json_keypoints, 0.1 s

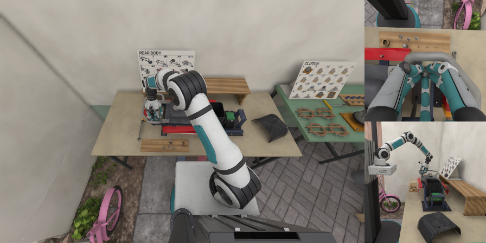R 492 379 201, -38 0 -93, 74 61 -30, 20, tips 0 -18 146, 17 -6 147, 10 14 147, -10 15 147, -17 -6 147. Base. Head 0 57. Camera 13 189 906, 54 0 -84, 0 -100 0
{"arm": {"points": [537.5, 378.4, 311.8, 477.8, 366.4, 206.5, 507.0, 390.6, 194.7], "thumb": [0.0, -17.5, 146.2], "index": [17.1, -6.0, 146.5], "middle": [10.5, 14.5, 146.8], "ring": [-10.3, 15.0, 147.0], "little": [-17.3, -5.6, 147.0]}, "base": [0.0, 0.0, 0.000], "head": [0.001, 0.996]}

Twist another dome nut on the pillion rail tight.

{"arm": {"points": [537.8, 378.8, 311.8, 484.4, 360.6, 204.0, 500.9, 396.1, 197.2], "thumb": [0.0, -17.6, 146.2], "index": [17.3, -6.0, 146.5], "middle": [10.8, 14.7, 146.9], "ring": [-10.3, 14.9, 147.1], "little": [-16.9, -5.5, 146.8]}, "base": [0.1, 0.0, 0.000]}
